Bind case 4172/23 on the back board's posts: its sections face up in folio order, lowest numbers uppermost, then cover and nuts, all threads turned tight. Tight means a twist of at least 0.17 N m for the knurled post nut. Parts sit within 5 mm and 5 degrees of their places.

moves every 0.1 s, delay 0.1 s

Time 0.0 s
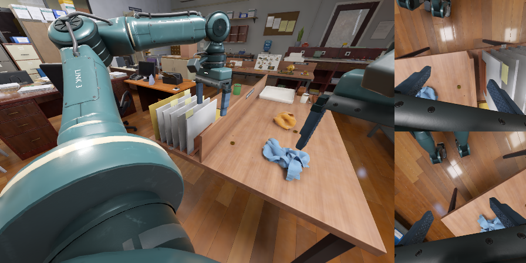C534 R557543286500600500440500580110e591499219 L513550357500600500441500581110e441504336 E554534

hold
E491501
E469502
E437504
E403506
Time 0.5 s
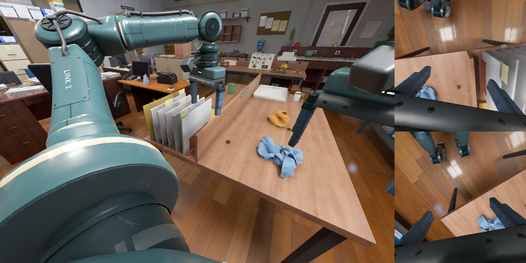C534 R550543291500600500432500574110e591499229 L499550357500600500433500574110e430504329 E548534

E375508
E357509
E352510
E361509
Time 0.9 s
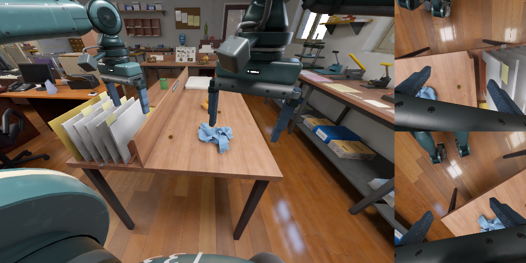C536 R510542308500600500404500527110e577498277 L431549337500600500404500528110e387503277 E516536

E382508
E414506
hold
hold
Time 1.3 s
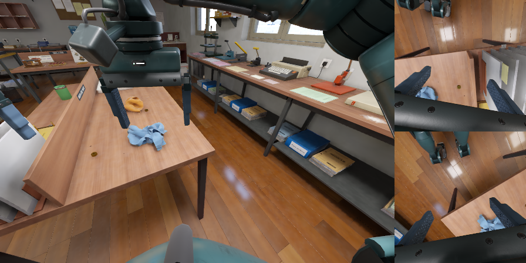C538 R476541305500600500401500485110e551498304 L393549299500600500401500486110e377502226 E492538

hold
hold
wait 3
R500499500 L500499500
R500493500e500493500 L500493500e500493500
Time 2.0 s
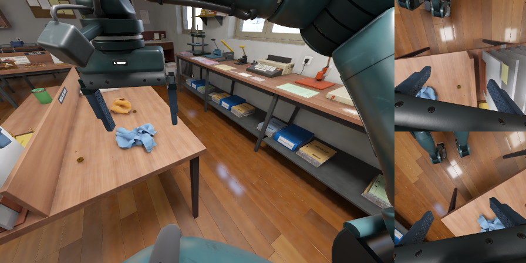C538 R474541305500600500402500482110e549498306 L391549297500600500401500483110e377502223 E490538

R500485500e500485500 L500485500e500485500
R500480500e500480500 L500480500e500480500
R500482500e500481500 L500482500e500481500
R500488500e500486500 L500488500e500486500
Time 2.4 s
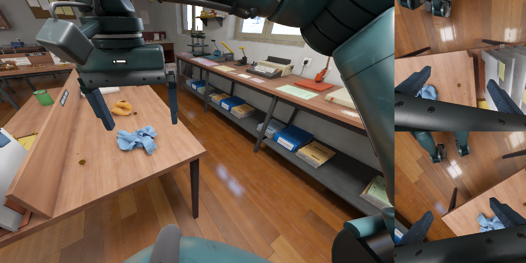C538 R474541305500600500402500482110e549496306 L391548297500600500401500483110e377501223 E490538

L500495500e500494500
hold
hold
R500499500
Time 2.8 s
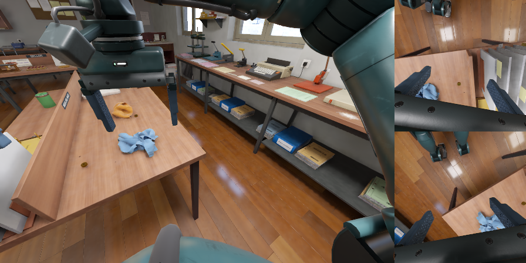C538 R474541305500600500402500482110e549498306 L391549297500600500401500483110e377502223 E490538

hold
B500501501
B500503506
B500506514
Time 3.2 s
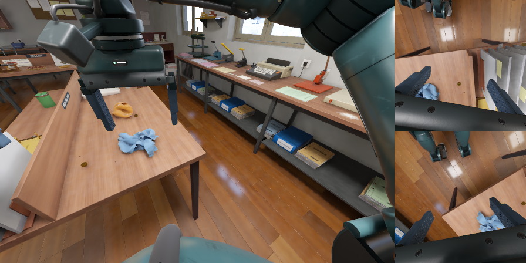C538 R474541304500600500402500482110e548497306 L391548297500600500401500483110e377502222 E490538

B500510523
B500514532
B499518540
B499521548
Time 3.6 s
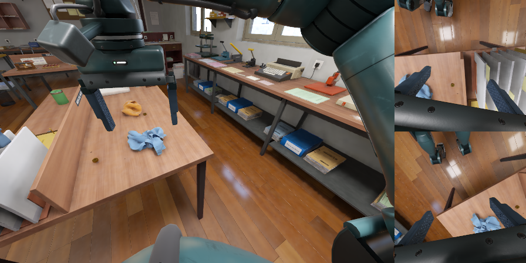C538 R474541304500600500402500482110e546497306 L391548297500600500401500483110e376502220 E490538

B499524555
B498527561
B498529567
B498532572
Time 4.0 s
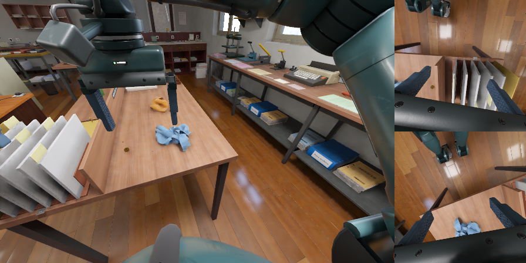C538 R474541304500600500402500482110e545497306 L391548297500600500401500483110e376502219 E490538

B498533576
B497535580
B497536582
B497538585
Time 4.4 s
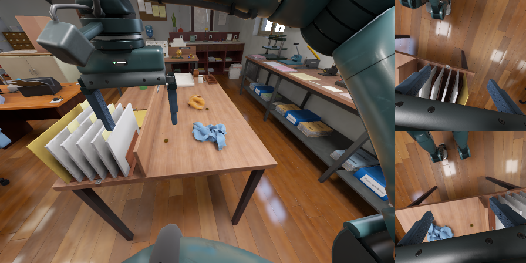C538 R474541304500600500402500482110e544497306 L391549297500600500401500483110e375502218 E490538

B497537584
B497537586
B497537584
B497536582
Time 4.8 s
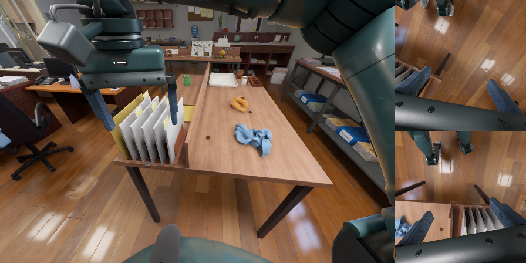C538 R474541304500600500402500482110e544497306 L391549297500600500401500483110e375502219 E490538

B497535580
B498534577
B498531571
B498529567
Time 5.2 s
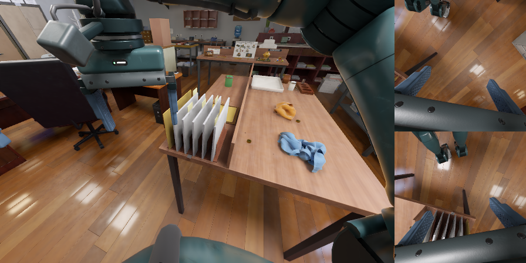C538 R474541305500600500402500482110e545497306 L391549297500600500401500483110e376502219 E490538

B498527562
B499524554
B499521547
B500517539
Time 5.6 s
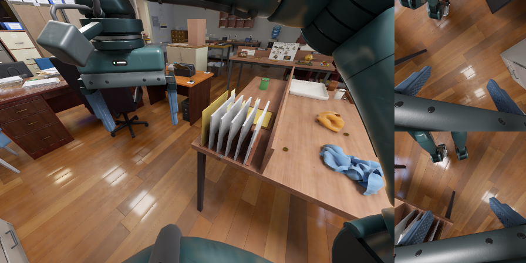C538 R474541305500600500402501482110e547497306 L391549297500600500401500483110e377502221 E490538

B500514532
B500510523
B500506514
B500503506
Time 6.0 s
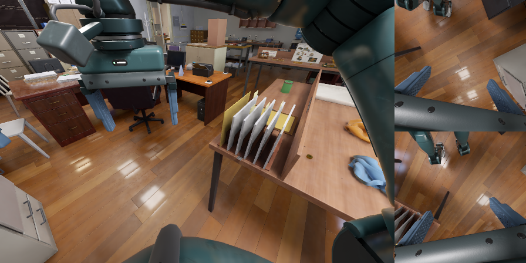C538 R474541304500600500402500482110e548497306 L391549297500600500401500483110e377502223 E490538

B503502501
B509504498
B517508496
B524512495
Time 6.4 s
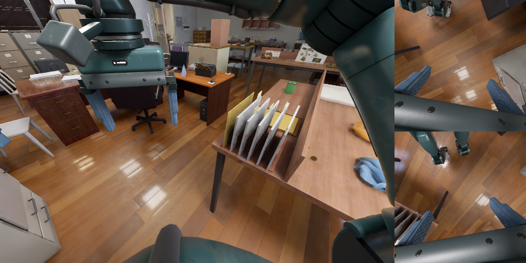C538 R474541305500600501402500482110e548497307 L391548297500600500401500483110e376502225 E490538

B530515494
B536517492
B542520491
B547523490
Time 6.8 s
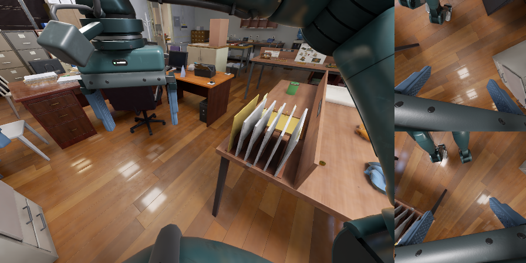C538 R474541305500600501402500482110e547497308 L391548297500600500401500483110e376502226 E490538

B551525489
B556527488
B560529487
B562530487
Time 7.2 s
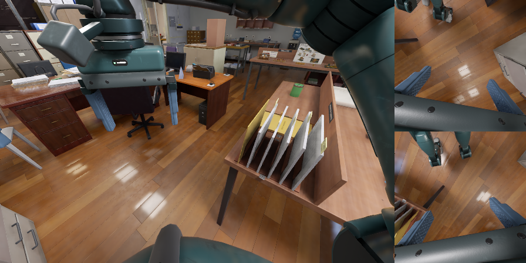C538 R474541305500600500402500482110e547497309 L391548297500600500401500483110e375502227 E490538

B564530486
B566531486
B567532486
B568533486
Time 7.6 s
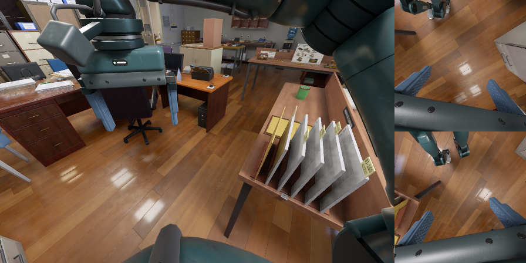C538 R474541305500600500402500482110e546497309 L391548297500600500401500483110e375502227 E490538

B566532486
B565531486
B562529486
B560528487
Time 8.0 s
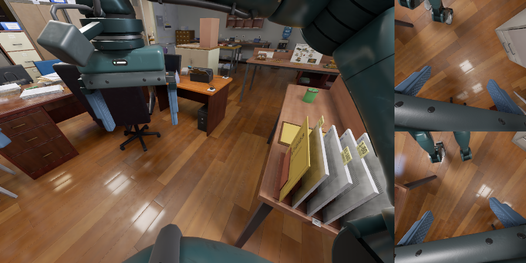C538 R474541305500600500402500482110e547497308 L391549297500600500401500483110e375502226 E490538

B557527488
B552526489
B547523490
B543521491
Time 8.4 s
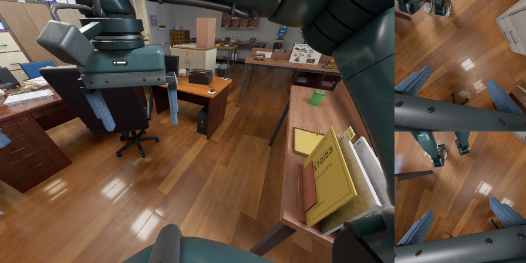C538 R474541304500600500402500482110e548497307 L391549297500600500401500483110e376502225 E490538

B537518492
B531515493
B524512495
B518509496
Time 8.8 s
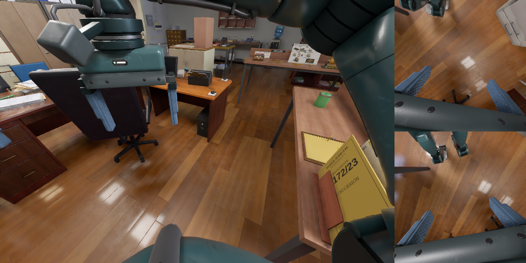C538 R474541304500600500402500482110e548497306 L391549297500600500401500483110e377502224 E490538

B511505498
hold
hold
hold
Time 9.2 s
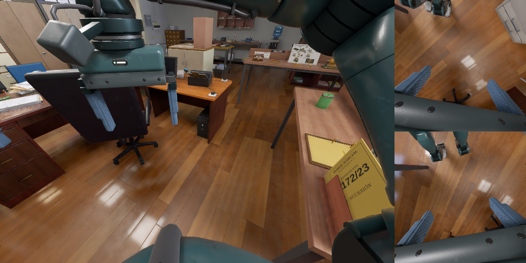C538 R474541304500600500402500482110e549497305 L391549297500600500401500483110e378502223 E490538

hold
hold
hold
hold
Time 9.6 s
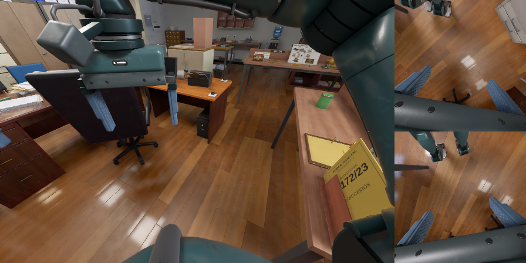C538 R474541304500600500402500482110e549497306 L391548297500600500401500483110e377502223 E490538

hold
B502501496
B504503490
B508506483
B511508477
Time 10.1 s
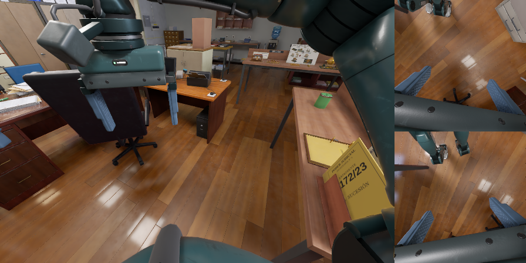C538 R474541305500600500402500482110e549497306 L391548297500600500401500483110e377502224 E490538

B515510471
B518511464
B521513458
B524515452
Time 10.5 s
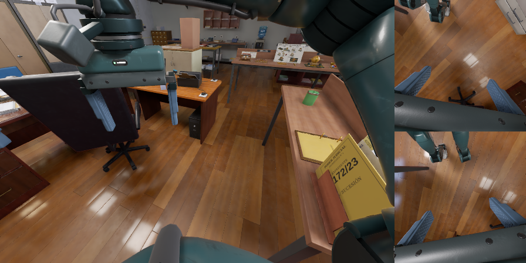C538 R474541305500600500402500482110e549497306 L391548297500600500401500483110e376502226 E490538

B527517447
B529518442
B531520437
B534521432
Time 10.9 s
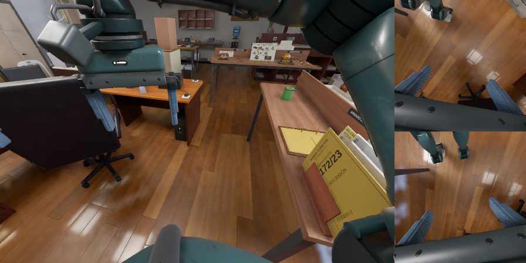C538 R474541305500600500402500482110e549497306 L391549297500600500401500483110e376502228 E490538

B536522428
B538523424
B540524421
B541524419
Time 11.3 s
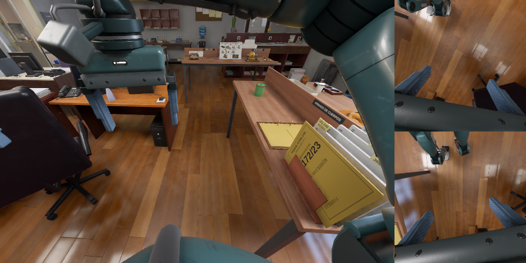C538 R474541305500600500402500482110e549497306 L391549297500600500401500483110e376502229 E490538

B542524416
B544525413
B544526413
B545527412
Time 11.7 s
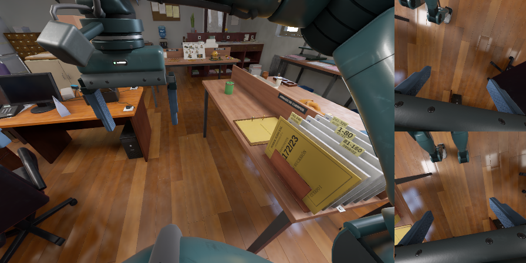C538 R474541305500600500402500482110e549497306 L391548297500600500401500483110e376502229 E490538

B544527412
B545526411
B544526412
B544525414
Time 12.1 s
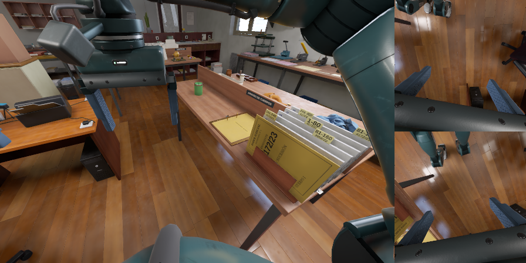C538 R474541305500600500402500482110e550497306 L391548297500600500401500483110e376502229 E490538

B542525417
B541524419
B540524420
B538523424
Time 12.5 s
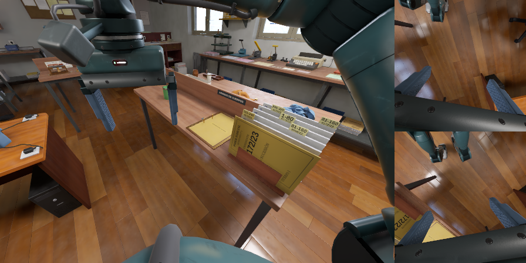C538 R474541305500600500402500482110e550497306 L391548297500600500401500483110e376502228 E490538

B536522428
B533520433
B531519438
B529518441
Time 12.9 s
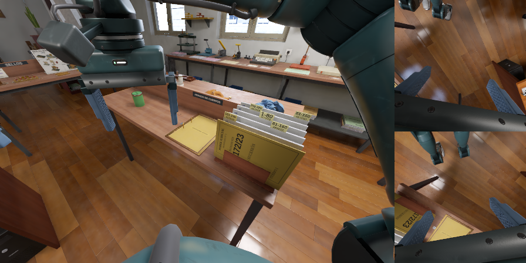C538 R474541305500600500402500482110e549497306 L391549297500600500401500483110e376502227 E490538

B527517447
B524515452
B521514458
B517512464
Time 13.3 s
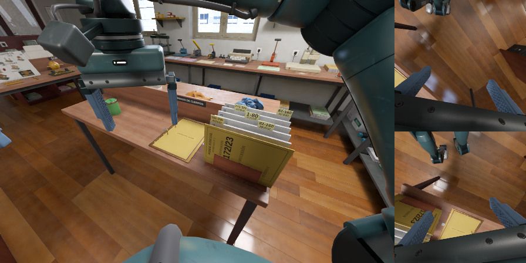C538 R474541304500600500402500482110e549497306 L391549297500600500401500483110e377502226 E490538

B514509471
B511507477
B508505483
B504504490
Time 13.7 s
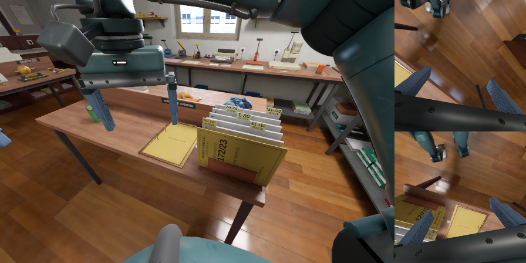C538 R474541304500600500402500482110e549497305 L391548297500600500401500483110e377502224 E490538

hold
hold
hold
hold
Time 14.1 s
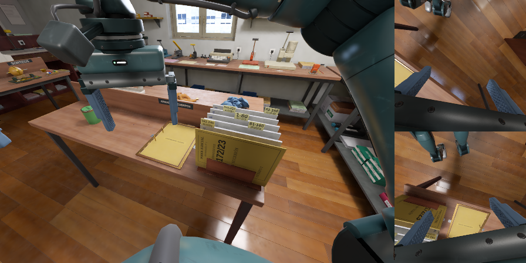C538 R474541305500600500402500482110e549497306 L391548297500600500401500483110e377502223 E490538

hold
hold
hold
R505501503499502501460 L498500501500502502500
R510502507497504503460 L495500501499505504500
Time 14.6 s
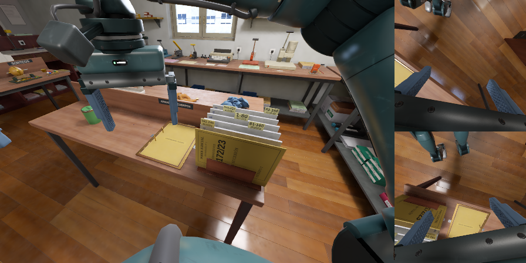C538 R474541305500600500401500483107e550498306 L390549297499600500401499484110e378502223 E490538

R520504513495508506460 L491501502499509507500
R527505518493511508460 L488501504499511510500
R533506522492513509460 L485501504499514512500
R534506523491514510460 L484501505498515513500
